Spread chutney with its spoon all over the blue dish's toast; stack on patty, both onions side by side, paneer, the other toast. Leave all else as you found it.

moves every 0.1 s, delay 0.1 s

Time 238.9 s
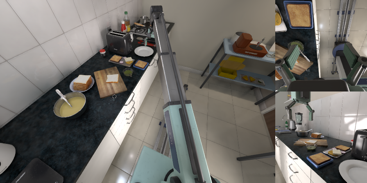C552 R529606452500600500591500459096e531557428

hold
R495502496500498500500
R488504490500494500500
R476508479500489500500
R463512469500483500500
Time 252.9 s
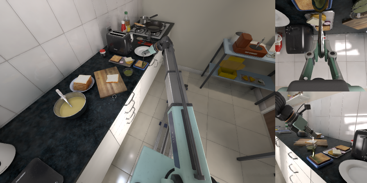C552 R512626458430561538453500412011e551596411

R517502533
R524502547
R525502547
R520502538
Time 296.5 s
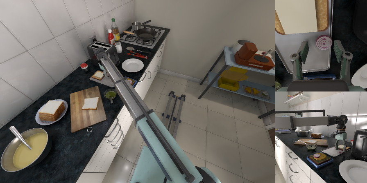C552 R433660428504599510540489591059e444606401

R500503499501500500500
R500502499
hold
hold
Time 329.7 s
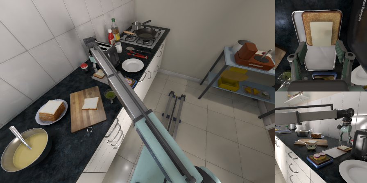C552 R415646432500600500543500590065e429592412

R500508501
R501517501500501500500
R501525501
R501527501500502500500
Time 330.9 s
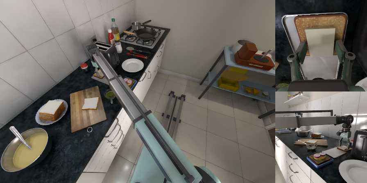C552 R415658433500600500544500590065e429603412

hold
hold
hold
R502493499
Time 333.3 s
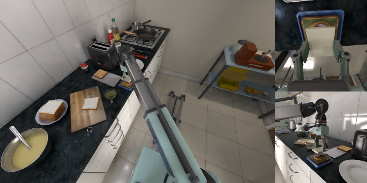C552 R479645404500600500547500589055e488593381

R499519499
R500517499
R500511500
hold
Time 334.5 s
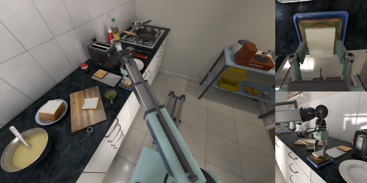C552 R478652404500600500547500589065e488599381

R498489501500501500500
R494479503500504500475
R478477510501514500500
R460483519501525500500
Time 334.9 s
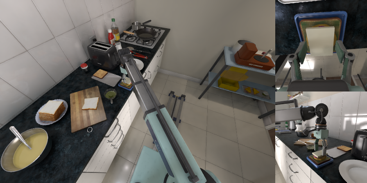C552 R477648405500600500549500587063e485594382

R445491527501534499500
R437496530501539498500
R434500531501541498500
R432501531502542498500
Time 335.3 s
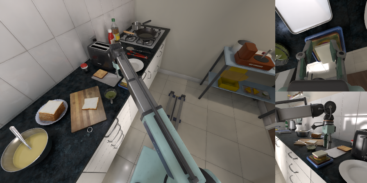C552 R459645413502600501578498562040e466592392

R432501532502542498500
R432501531501542498500
R432502531500542498500
R433502531500542498500
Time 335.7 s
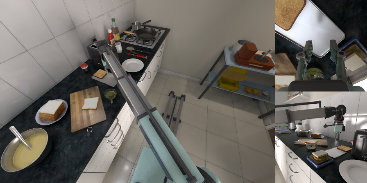C552 R436645424505600501598495518040e443592404

R435501530500541498500
R439501528500539498500
R450500523500531498500
R464501517500523499500
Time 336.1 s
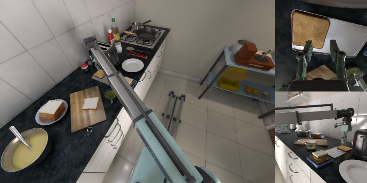C552 R414645434508600497596492472040e422592416

R479500509500513500500
hold
R497500501500502500500
hold
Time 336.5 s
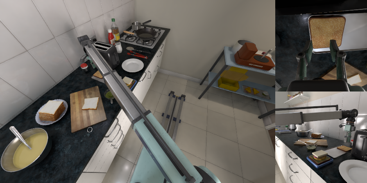C552 R407645437508600496590491457040e417592419

hold
hold
R498510501499500498506
R496520501498500497500
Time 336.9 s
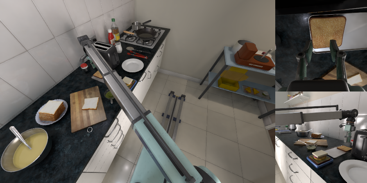C552 R407646437508600496590491457040e417593419

R495528502498500495500
R495530501498500495500
R498525500
R502521498
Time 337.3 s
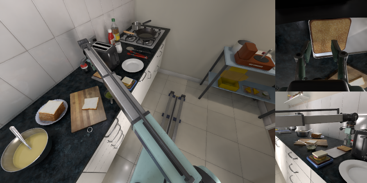C552 R406654437513599494589485457046e412602421

R511513495
R520506491
R529502485500500499500
R536500481499500499500
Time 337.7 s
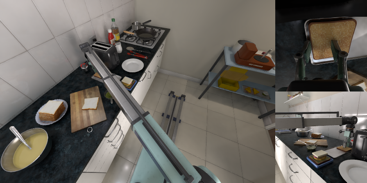C552 R409659435514599493589485457046e417605418

R540500479499500498500
R541499478499500498500
R541500478499500498500
R541500478499500498500
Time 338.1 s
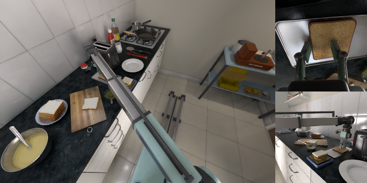C552 R423659428516598492589482457046e429605411

R542500478499500498500
R541500479499500497500
R535500481
R529501485499500498500
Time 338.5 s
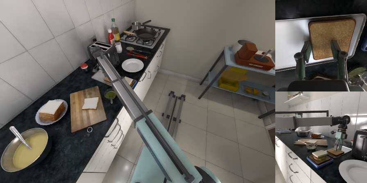C552 R437659421518598491588480457046e441605404

R522501489499500498500
R517501492498500498500
R510498495
R506494497500500500500
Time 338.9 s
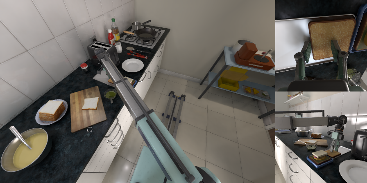C552 R444659418520598490588478458046e445606402

R505487497501500501500
R506481497501500502500
R509477496501500503500
R511474495502500503500
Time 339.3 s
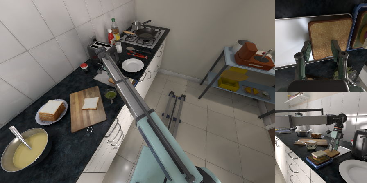C552 R446655417519598491588479457046e449601400

R514473493502500504500
R517473492502500504500
R520475491502500504500
R522477490502500504500
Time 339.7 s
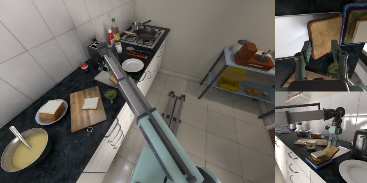C552 R450645414514599493589484457046e456592396

R522481489502500504500
R522484489501500503500
R522487489501500502500
R522490490501500502500
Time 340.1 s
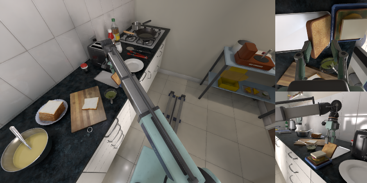C552 R458639411509599495590490457046e465586391

R521493490
R521495490
R520496490
R520498490
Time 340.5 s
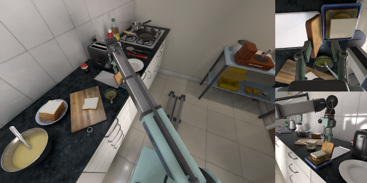C552 R465635408507600497590492457046e472584387

R514500493
hold
hold
R500502500
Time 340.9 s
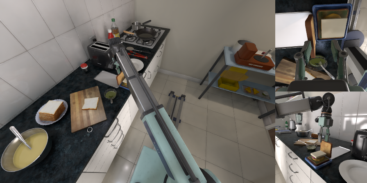C552 R469635405507600497590492457046e475584385

hold
hold
R499502500500500499474
hold
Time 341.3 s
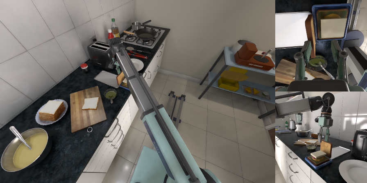C552 R469634405507600496590492457046e475584385

hold
hold
hold
hold
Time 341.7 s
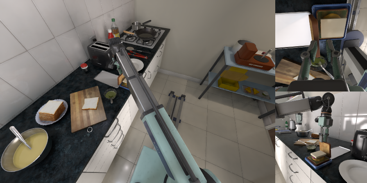C552 R469635405508600497590491457020e475584385

R501502500502500506500
R505503498508500517500
R509504496512500526500
R510504495515500530500
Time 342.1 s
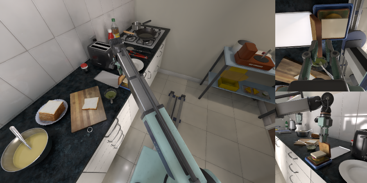C552 R470635405498600501590503457019e484584381

R509504496515500531500
R507504497514500529500
R506504497513501527500
R504503498512500524500
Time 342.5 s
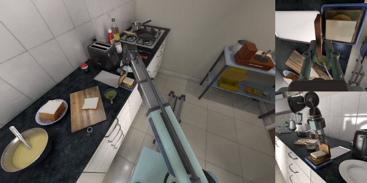C552 R473636403464592517583540460020e503591370

R504502498509500519500
R504499499506500513500
R503498499504501508500
hold
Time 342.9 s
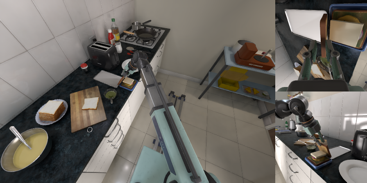C552 R474637403446580526572560465020e512596364

hold
R500500500500500500500
hold
hold
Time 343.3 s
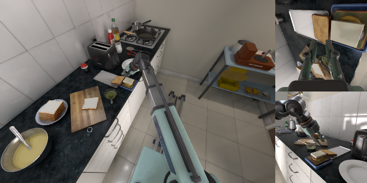C552 R475637403444579527571562465020e513597364

hold
R491502504499500497520
R481503508497500494500
R464505516495500489500
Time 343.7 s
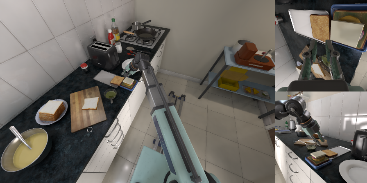C552 R473637403446580526572560465020e509596365

R453508522493500485500
R447514524492500483500
R450522523491500483500
R458530518492500484500
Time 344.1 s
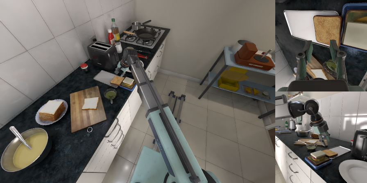C552 R458640410460590520581545461040e487594378

R466535515493500486500
R476533510495500489500
R486527506497500493500
R493519503
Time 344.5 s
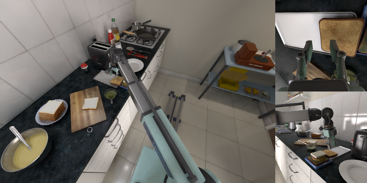C552 R447651415475596512586528458040e472601386

R497515501
R496511502
R494508503
R491506504
